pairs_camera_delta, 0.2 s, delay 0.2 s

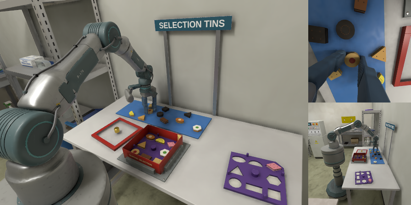R -43 53 1138, 4 90 44, -87 25 -43, 39. Base. Camera 611, -11 -87 -48

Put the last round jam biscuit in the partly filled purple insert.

position x=+4 y=-34 z=-36 rotation rx=+0.2 ry=+0.9 rz=+0.4 grip=-3 | base forward=+0 left=+0 turn_left=+0.0
